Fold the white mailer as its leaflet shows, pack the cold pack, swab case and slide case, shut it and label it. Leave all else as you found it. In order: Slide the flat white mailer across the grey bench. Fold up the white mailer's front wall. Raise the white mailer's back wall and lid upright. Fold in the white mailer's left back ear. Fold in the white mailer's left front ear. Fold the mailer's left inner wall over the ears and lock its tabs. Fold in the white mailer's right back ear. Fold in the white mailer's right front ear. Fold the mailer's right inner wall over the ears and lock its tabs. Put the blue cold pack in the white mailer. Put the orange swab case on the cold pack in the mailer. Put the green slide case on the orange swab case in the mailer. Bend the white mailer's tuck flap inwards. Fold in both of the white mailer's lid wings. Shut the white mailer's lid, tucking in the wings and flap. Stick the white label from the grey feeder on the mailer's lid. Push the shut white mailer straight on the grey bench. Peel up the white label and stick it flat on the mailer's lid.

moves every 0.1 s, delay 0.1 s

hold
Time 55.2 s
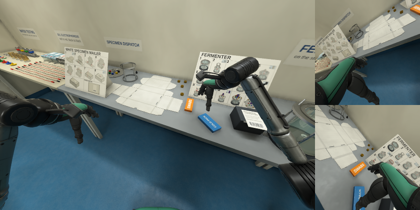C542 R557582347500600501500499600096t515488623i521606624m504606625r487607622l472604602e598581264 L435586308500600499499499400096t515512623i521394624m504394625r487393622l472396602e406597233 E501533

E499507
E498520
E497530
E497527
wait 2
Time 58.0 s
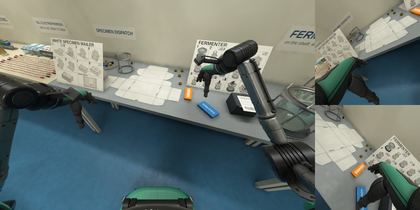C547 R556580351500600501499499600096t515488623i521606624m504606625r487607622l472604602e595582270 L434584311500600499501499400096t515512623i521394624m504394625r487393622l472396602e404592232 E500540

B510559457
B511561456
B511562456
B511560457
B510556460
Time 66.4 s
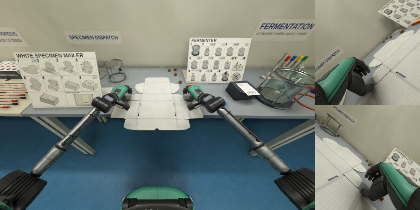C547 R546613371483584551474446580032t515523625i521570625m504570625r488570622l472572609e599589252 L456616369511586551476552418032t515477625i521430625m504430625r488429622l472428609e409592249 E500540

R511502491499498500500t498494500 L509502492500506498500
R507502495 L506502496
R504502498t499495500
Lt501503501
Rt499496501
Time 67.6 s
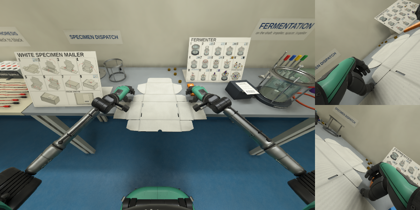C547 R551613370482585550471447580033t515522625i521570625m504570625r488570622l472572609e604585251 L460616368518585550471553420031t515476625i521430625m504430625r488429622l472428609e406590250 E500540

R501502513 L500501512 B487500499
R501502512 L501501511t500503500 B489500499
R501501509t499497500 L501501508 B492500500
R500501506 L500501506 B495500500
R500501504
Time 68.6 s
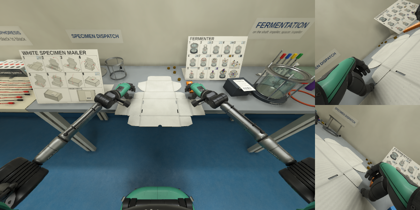C547 R551613377482585550471447580032t515523624i521570625m504570625r488570622l472572609e602584257 L460616375518585550471553420032t515477624i521430625m504430625r488429622l472428609e408588256 E500540

R497479488501498500500t500486500i500514500m500514500r500513500l500515500 L504486502500501500500t500506500
R494483472501496501500t500486500i500516500m500516500r500515500l501512500 L508487500499503500500t499501500m500497500
R493488459502495501500t500485500i500517500m500517500r500517500l501511498 L516490497499505501500
R492492452502494501500t500484500i500517500m500517500r500515499l500512495 L523495495499507502500
R492495450502494502500t501485499i500515499m500516500r500513500l500510495 L527498494498509502500t500499500
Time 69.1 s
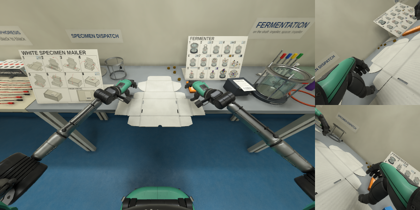C547 R549605366479584550468445577073t515503625i521591626m504590626r487590622l473591609e608582250 L464611375519586548467552421045t515484624i521424625m504424625r488423622l472422609e407586258 E500540

R491495450502494502500r500508500l500507496 L528498494498509501500
R490495449502494501500r500507500l499506497 L528499494498509501500
R491495449502493501500l499506497 L529499494498510501500
R491495449502493501500t500499500l498506497 L528498494498510502500
R491497449502494502500 L528498494498509502500
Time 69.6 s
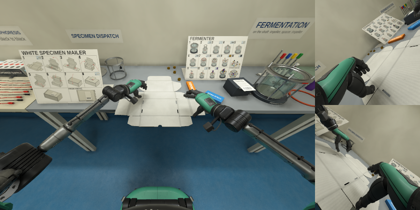C547 R544602341473581551462442572096t515488623i521604625m504606626r487605622l473599605e618577229 L478611372524588542454548425044t515483624i521424625m504424625r488423622l472422609e409582264 E500540

R490503450503493502500l499503498 L528499494498509501500
R489511452504492503500 L529499493498509501500
R488522457505491504500 L529498493498509502500
R487532462505491504500 L529498494498509502500
R487538465505491504500 L528498495498509501500
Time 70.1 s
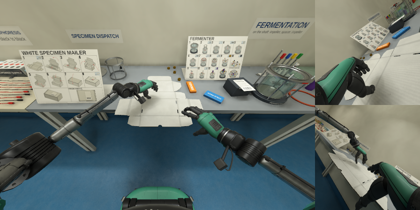C547 R538606313461576552455435561096t515487623i521604625m504606626r487606622l472601604e620571208 L495610368528590533439543434044t515483624i521424625m504424625r488423622l472422609e414580271 E500540

R488539468505491505500 L528499494497509501500
R489540476505492505500 L527499494498509501500
R490542486504494504500 L525499494498508501500
R491543495503496503500 L521501496498507501500
R491541501502497503500 L516504497499505501500
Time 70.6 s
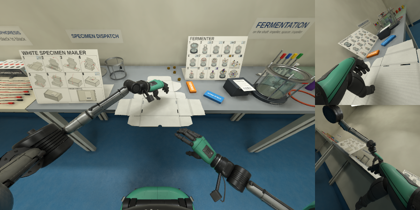C547 R532625299448568553452426548096t515487623i521604625m504606626r487607622l472601604e615577204 L509610365530592525429539442044t515483624i521424625m504424625r488423622l472422609e422578278 E500540

R489535508502498503500 L510507498500503501500
R485528515502499502500 L504507499
R479516521502501501500 L501507499
R476506526502502501500 L500507500
R476501528501502502500 L500506500
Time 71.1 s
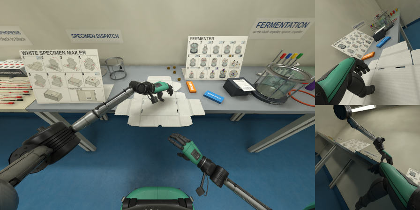C547 R523644304443562554455421542096t515487623i521604625m504606626r487606622l472601604e604591212 L515613364530593522424538446044t515483624i521424625m504424625r488423622l472422609e426578279 E500540

R476501528501501502500 L500506500
R476501528501502501500 L500506500499500500500
R477501527501502501500 L500506500
R481501522501501501500
R486500517501501501500
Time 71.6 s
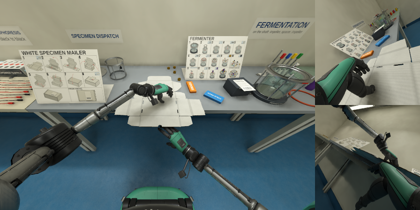C547 R510645320443558558459419542096t515488623i521604625m504606626r487607622l472601604e592600222 L515616364531593521424537446044t515483624i521424625m504424625r488423622l472422609e427579279 E500540

R493500509
hold
R500500500
Lt500501500
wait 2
L500503500
L500506500
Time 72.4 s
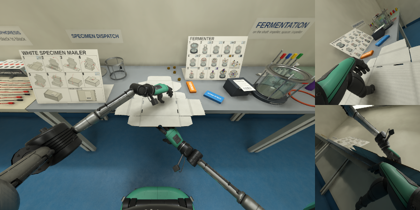C547 R506645324443557559460418541096t515488623i521604625m504606626r487607622l472601604e588602226 L515616364530593521424537446043t515482624i521424625m504424625r488423622l472422609e427579279 E500540

L500509500t500502500
L501510500
L501511500
L501512500
L501513500t500504501
hold
Lt499505502
Lt500506502
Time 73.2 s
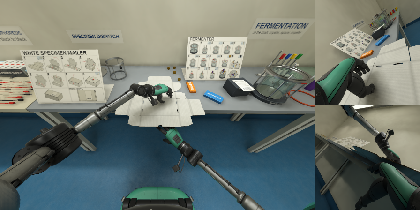C547 R506645325443557559460418541096t515488623i521604625m504606626r487607622l472601604e588602227 L515617364530593521424537446041t515480623i521424625m504424625r488423622l472422609e427579279 E500540

hold
R501497500500501500500 Lt500507501
R503490497 L502514501t500508501
R504485495499502499500
R504483494498502499500
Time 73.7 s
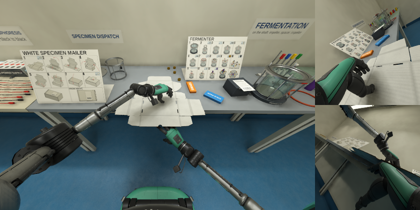C547 R507642323444558559460418542096t515488623i521604625m504606626r487606622l472601604e589602225 L515617364530593521424537446042t515481624i521424625m504424625r488423622l472422609e428579280 E500540

R503482494498503498500 Lt499508501
R502480494498503498500m500502499
R501479493497504498500 Lt499508501
R500479493496504497500m500505498 Lt499509501
R500479494495504496500m500506498
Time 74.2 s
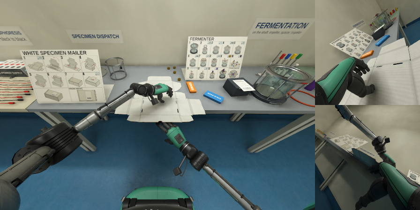C547 R508632319450563559460423549096t515488623i521604625m504602626r487606622l472601604e592600217 L515616364530593521424537446042t515481624i521424625m504424625r488423622l472422609e428579280 E500540

R502479497495504496500m500507498 L501515500
R502479501495505496500
R503479505494505496500m500504499l500502499 Lt499510501
R504479508494505495500r500503499
R505481512494505495500r499504499l499504498
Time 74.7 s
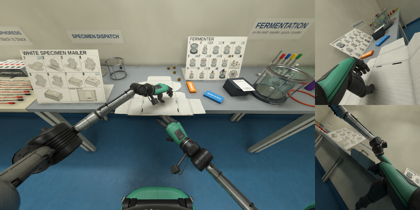C547 R509621318461573556458432560096t515488623i521604625m504608625r488604623l473600605e592599211 L515616364530593521424537446041t514480624i521424625m504424625r488423622l472422609e428579280 E500540

R506483515493504495500r499505498l498506497 Lt500513502
R506485518492504495500m500501500l498507496
R505488520491503495500m500498501r499507498l498508495 Lt503517502
R504493522490502494500m500497501l498506496 Lt503518501
R504497521491502494500r497509498l499502499 L499514499t504519500
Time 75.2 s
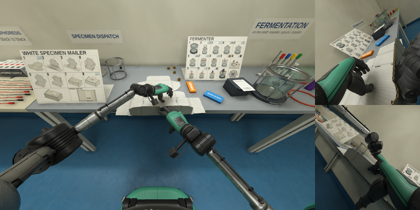C547 R512614324471583548458444571096t515488623i521604625m504609625r489602622l472604602e591601220 L515617365530593522424537446039t513478625i521424625m504424625r488423622l472422609e428579279 E500540

R504501518493501496500r497509498l499500500
R503503512496500498500m500499500r496508498l500499501 Lt504520500
R502503507498500499500 L500515498t505521500
Rr497504498 Lt505522500
Lt505523500
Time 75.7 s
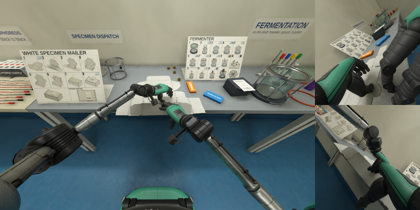C547 R513613330477589540455454577096t515488623i521604625m504607625r488609621l472604602e590601230 L515617365531593522424538447039t513478624i521424625m504424625r488423622l472422609e428579279 E500540

hold
R503502501r497503499 Lt506524501
R507499497500499500500 Lt506524501
R510496493501498501500r497501500
R512494491501497501500 Lt507525500
R513492491r499499501
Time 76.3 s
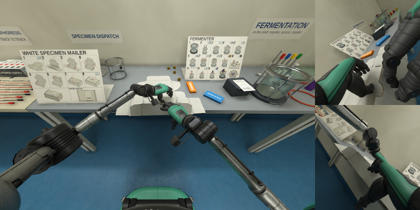C547 R515611327476588541454453575096t515488623i521604625m504607625r486610620l472604603e594599228 L515617365531593522424538447040t514479623i521424625m504424625r488423622l472422609e428579279 E500540

R513487493499499500500
R512483496r500499500 L499509496t507524501
R511480498498501499500r501498500 L499500496498499501500t508524501
R510477500498502499500r502498500 L497497494497496502500t507522500
R509476501498503499500 L494499491495491503500t503515499
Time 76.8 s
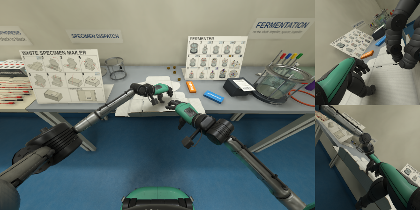C547 R522603323475588540453453575096t515488623i521604625m504606625r486608621l472604603e602594227 L515616364530593521424537446048t518487625i521424625m504424625r488423622l472422609e427579279 E500540

R508474503498503499500 L492501488493486504500t500506499
R508472506498503499500 L491501487492484504500t498499500
R507471511498504499500 L491500488492484505500t497494500
R505471516498505499500 L491500489492484505500t495486500
R503471519498505499500 L491499489492484505500t496486500
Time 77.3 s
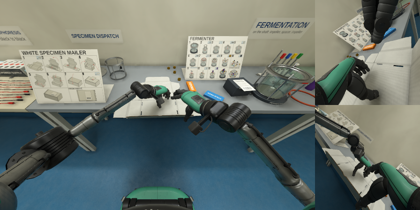C547 R526588326479590538457456579096t515488623i521604625m504606625r487607621l472604603e603592236 L511616358518597515438523425059t519497624i521424625m504424625r488423622l472422609e424581276 E500540

R502471520498505499500 L491500488492484506500t497490500
R503471521498505499500 L492500488492484506500t499495500
R503471521498505499500 L492500488492484506500
R503471520499506500500 L492501488492484506500
R503471520499506500500 L492501489492486505500
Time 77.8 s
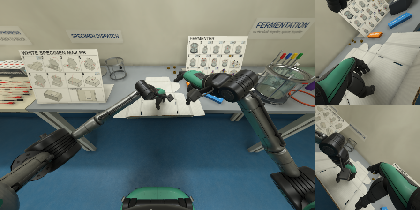C547 R528574336483592536463460584096t515488623i521604625m504606625r487607621l472604603e597589255 L506615352506600506460508409045t515484624i521424625m504424625r488423622l472422609e427582276 E500540

R503471520498505499500 L494503492494489504500
R503471521498505499500 L496507495496493503500
R503471521499506499500 L498511497497496502500
R503471520499506499500 L499512499
R503471520499505499500 L500509499502500500500
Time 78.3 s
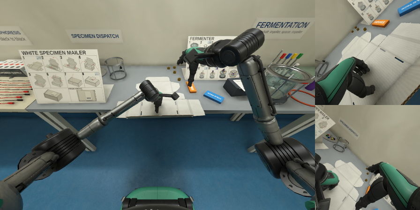C547 R530557348489593534473464589096t515488623i521604625m504606625r487607621l472604603e590580273 L502618347499600495480495402044t515483624i521424625m504424625r488423622l472422609e430583276 E500540

R503471521498505500500 L500508497506500500500
R502472523498505500500 L499508497510500500500
R501473524499505499500 L499507497513500501500i500499501
R500476526499504499500 L499508496515500501500i500498501
R497479529499504499500 L499508496516500501500m500499501
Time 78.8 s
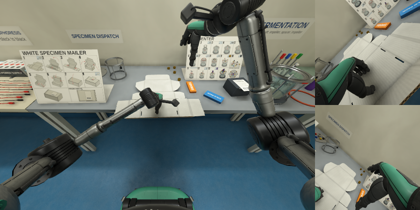C547 R531541360493594532481467593096t515488623i521604625m504606625r487607621l472604603e582567286 L503619347499599510481510402044t515483624i521425625m504424625r488423622l472422609e427586273 E500540

R494484531499503499500 L498508497517500501500t500499500e488507486
R491489533499501500500 L498508498517500501500t500499501i500497500
R489494535499500500500 L498508498517500501500
R487500535499499500500 L498509498517500501500
R485504534500498500500 L498509499517500500500m500499500
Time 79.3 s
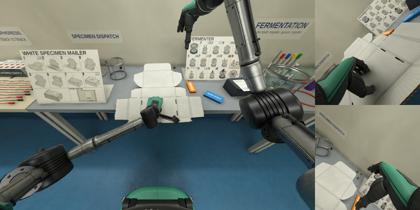C547 R528533376495596529484471594096t515488623i521604625m504606625r487607621l472604603e573554294 L503619345499591541481540411044t515483625i521424625m504424625r488423622l472422609e422590265 E500540

R484506533500497500500e489481506 L498509500517500500500
R485507532500497500500e491478505 L498509500517500501500
R487507531500498500500 L497509501517499501500t499498500
R487506528500498500500 L498508501516499501500
R489506523500498500500 L498507502513500501500i500499501m499500500
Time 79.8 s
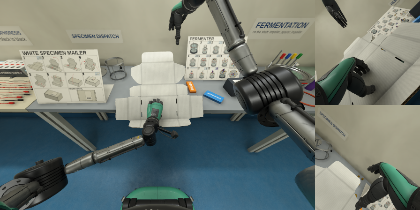C547 R519535393495596527480473594096t515488623i521604625m504606625r487607621l472604603e564543298 L503620344500573568481567428044t516483625i521423625m504424625r488423622l472422609e420595258 E500540

R493511516499498500500 L498506503508500501500t499499499
R497522510497499500500
R500530506495500499500
R500534504494500499500 Lt498499500m501500500
R499532504494500499500 Li501500500
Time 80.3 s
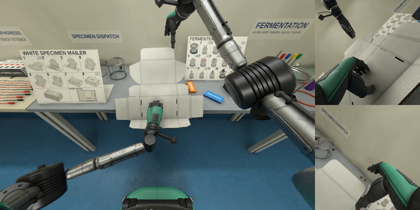C547 R516543399495598522477478595096t515488623i521604625m504606625r487607621l472604603e557539298 L503620343500563577480576438044t515483624i521423626m503424625r488423622l472422609e421596256 E500540

R499529504495500499500 Li501500499
R500521503496500499500
R501511502
L498504505500500501500
hold
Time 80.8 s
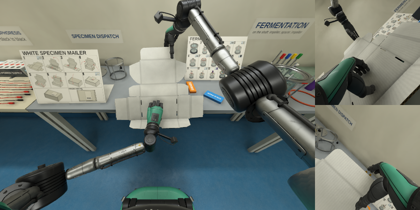C547 R516555400497599514477486596096t515488623i521604625m504606625r487607621l472604603e555541298 L503620343500564577481576438044t516483624i521423625m504424625r488423622l472422609e421596256 E500540

Lt497498500
Li500501501
hold
R500502503 Lm499500501
R500503503 Li500501500
hold
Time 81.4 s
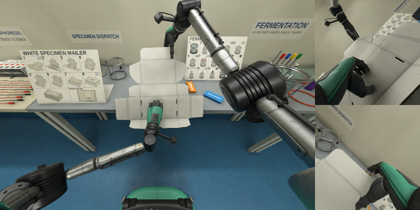C547 R516556400497599514477486596096t515488623i521604625m504606625r487607621l472604603e555541298 L503620343500563577481576438044t515483624i521423626m504424625r488423622l472422609e421596256 E500540

Lm500500499
Lt497498500
Rt500502501i500498501m500498500r500497500l500498501
R499502500t500507502i500493501m500493500r500492500l500494503 L498504505499500501500
R499502497501500500500t500512501i500488500m500488500r500487500l500491504 L497504506497500501500i500501500m500500501
R500500491501501500500t500513501i500489500m500488500r500487500l500489504 L497503507493499501500e498496506
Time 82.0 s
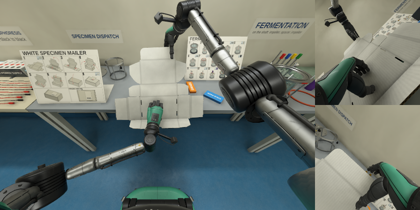C547 R516556400497599514477486596096t515490624i521601626m504603625r487603621l472599605e555541298 L503620343500564577480576438044t515483625i521423625m504424625r488423622l472422609e421596256 E500540

R500496484501501500500i500490500m500488500r500487500l500488502 L497503507488499501500
R499496485501501500500i500501500m500488500r500487500l500489500 L497503508485500501500i500502500
R498497490501501500500t500504499m500488500r500487500 L497503508483500501500
R496496485500502501500t500508499m500489500r500495500 L498504508482500501500
R496493476500503501500t500509499m500495500r500501500l499499500 L498504508481500501500
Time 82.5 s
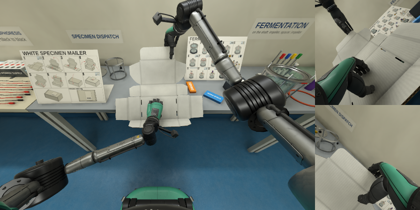C547 R516554394497599517479483596070t515504625i521592625m504585625r488583621l473580609e561549297 L503619344500576565481563425043t514482625i521424625m504424625r488423622l472422609e420594259 E500540

R497495472501503500500t500510500m500501500e515513496 L498505507481500501500t500498499
R498499475501503500500t500504500i500496500m500498499r500499500l500504500 L498506507481500501500t501500499m501498500
R498503476500502500500t501516498i500488500m500493498l500504500 L498506506480500501500t502501500e506490517
R497506476500502500500t502529493i500481500m500488497r500495500 L499507506480501501500t502502501i500500501e507489518
R497509475501502500500t503533490i500481499m500488497r500495500 L499507506480501501500t502502501
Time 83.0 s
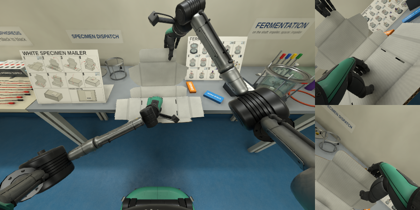C547 R514552380497598520484480597055t516516624i521590625m504580625r487581621l473581609e568557294 L503619346500593538481537409041t513481624i521425625m504425625r488423622l472422609e423590267 E500540

R498510474t499488502i500501500m500501501r500497500l500496500 L499508505479500501500
R500511475500501500500i500502500m500505503 L499509504479500502500t502501500i501499500m499500500
R500512475500501500500m500506502 L500509503480500501500
R500511475501501500500m500503501 L500509502484501501500t502502500i500499500
R500508474i500498500m500501500 L500509500489501501500t503502501i500499501
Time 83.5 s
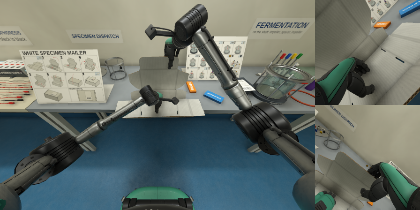C547 R514557364497597522487478597043t515520624i521578625m504577626r487576621l473579609e574567289 L502619348500600501481501402042t514481624i521425625m504423625r488423622l472422609e429584275 E500540

R500506474500500500500m500499500 L500509498493500501500t500501500i500498501m500500501
R501505475500500500500i500497500m500498499 L500510498495500501500t499500500
R501505480500500500500 Lt499499500i501498501
R500505487
R500503494 Li501497501
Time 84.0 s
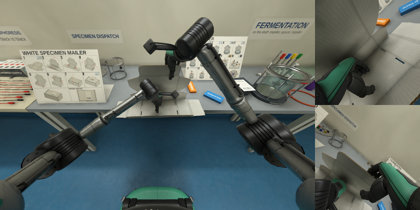C547 R514561350497597524488475596044t515517624i521576626m504576625r487576621l473579609e578573284 L503618348500600492481492402044t515483624i521425625m504424625r488423622l472422609e431583277 E500540

hold
hold
R497500505t500502500m500499500r500499500l500497500 L500511498497501501500i501496501m501500501
R494499509499500500500t500505500i500499500m500495500r500495500l500494500 L500511500497502501500
R493499511499500499500l500494500 L500510501m501500501
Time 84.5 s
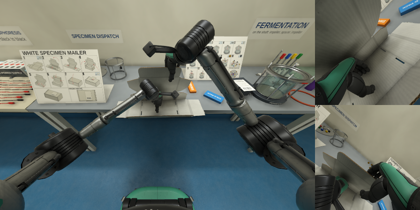C547 R514561349497597524488476596044t515518624i521576626m504576625r487576621l473578609e578573284 L503618348500600492481493402043t515482625i521425625m504424625r488423622l472422609e431583277 E500540

R492498511499500499500t500504500m500495500r500495500l500494500 L500510501i501495501
R492498512498500500500t500504500m500501500r500496500l500495500 L500510501497502501500i501493501
R492498512t500504500r500496500l500495500 L500509502
R492499512499500500500t500504500r500495500l500495500 L500509503i501491501m500496502
R492499512499500499500t500504500r500501500l500495500 L500509503498502501500
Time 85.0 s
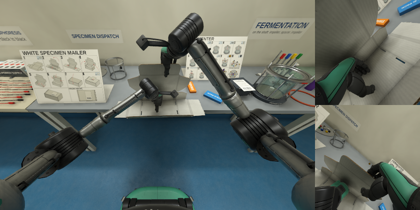C547 R509560354498598521488479597035t515524624i521575626m504573625r487569621l473569609e573570288 L502618349499600492478492403040t515482625i521428625m505427625r488423622l472422609e431582278 E500540

R492498512499500499500t500504500l500495500 L500508503i500488501m500494502
R492499512499500500500t499504500l500495500 L500508504i500487501m499492502
R492499512499500500500t499504500l500501500e495489506 L500508504498501500500i500486501
R493499512498500500500t500504500e497486507 Li500486501m499491502
R493499512t500504500e496486506 Li500486501m500491502
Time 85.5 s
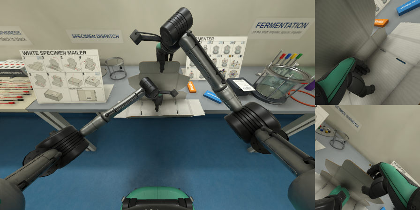C547 R505559359499598520487480597030t515530624i521575626m504574625r487570622l472562609e568566291 L503618350499600491477491403040t515483625i521428625m504428625r488423622l472422609e432582278 E500540

R492499512499500499500t500504500e495488506 Li500486501m500490502
R492499513499500499500t500504500e494487506
R492499512t500504500e495487505 Lm500491502
R493498511499500500500t500504500e496487504 Li501488500
R495500510t500504500e496490504
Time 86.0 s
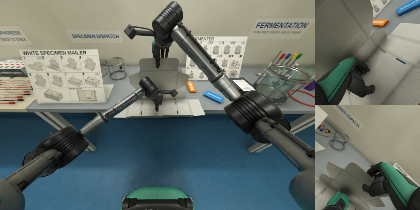C547 R500558365500599517487483598023t515536624i521575626m504574625r487570622l472566609e565558294 L503618350500600491476491403043t515483625i521424625m504424625r488423622l472422609e432582278 E500540

R497500507t500504500e498495502 Lm500492501
Rt500504500
R500501502t500502499i500497500m500498500l500504500 Li500492501m500492502
Rt501511496i500492499m500495499r500499500 L499508501
Rt502521490i500486497m501492498r500497499l500502500 Li500493501
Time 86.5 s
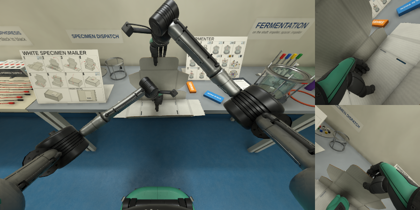C547 R498557367500599516487484598017t515542624i521574626m504573625r487570622l472567609e564555295 L503618350499600491476491403045t515483625i521421625m504423625r488423622l472422609e432582278 E500540

Rt503526487i500484496m501491498r500496499l501498500
R501501502499500500500t502518490 Li500494501
Rt502515492i499487497m500495499r500498500 Lm500494502
Ri499486496m500494498r500498500l500499500 Li499494501
Rt502515492l500499500 Li499495501m500495502
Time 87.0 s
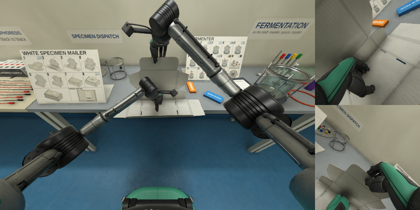C547 R499557367500599516487484598000t516555620i521567625m504567624r487566621l473567609e564555295 L503618350500600491476492403045t515483625i521422626m504422626r488423622l472422609e432582278 E500540

Rt502516491r500498500 Li499495500
Rl500499500 Lm500496501
Li500495500
R501502498r501497499 Li500496500
R501504493
R501505491
R501505491 Li499497500m500496502
R500505495
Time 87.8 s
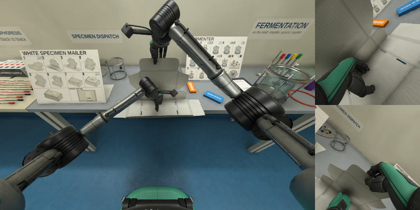C547 R499557365500599516486484598000t517555620i521567625m504566624r488566621l473566609e565557295 L503618351500600492476492403045t515483625i521422626m504423625r488423622l472422609e432582278 E500540

Lm500497502
Li500498500
hold
Li500499500m500497501
hold
R500505501 L499507500t500503499i500496500m500494501r500497500l500497500
L498499503t500508500i500490500m499488501r500492500l501494500
L497488506t500513500i500483500m499480501r500487500l501490500
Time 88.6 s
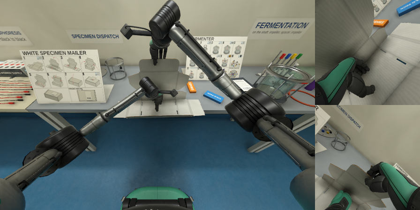C547 R499557363500599517487484598000t517555620i521567625m504566624r488566621l473566609e566557294 L503618351499600491476491403047t515484624i521421625m504422625r488422622l472420609e432582278 E500540

L489474504499500499500t500516500i500481499m499475499r500484500l500488498
L479463498499500496500t500517500i500486500m500475497r500485500l500487496
L469460492499500495500t500517498i500492500m500475495r500486500l499487494e470491496
L462461489500500494500t500511498i500495499m500481495l499489495
R500504500 L455471490499501493500i500497499r500493499l499493496
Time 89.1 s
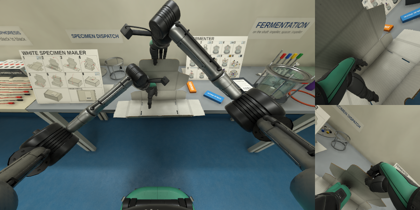C547 R499558363500599516487484598000t517555620i521567625m504566624r488565621l473566609e566557294 L492603349504599489476491403096t515509624i521397625m504386623r487398622l472400605e425578278 E500540

R500505500t501515492i500486496r500498500 L450483491497503492500m500497499
L446494493496504491500m500502501r500498500
L444501495496505491500m500511504
L444504496496505491500m500513504
L446505498496504491500
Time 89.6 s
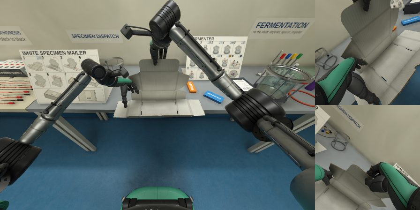C547 R499558363500599517487483598000t516555620i521567625m504566624r488565621l473566609e566557294 L465597344519597483468490406096t515513623i521394624m504386624r487393622l472398604e404577266 E500540

L453510510496504492500
L462516525496504493500
L478520537497503495500m500501500
L495522540497501498500
L512519527496500499500
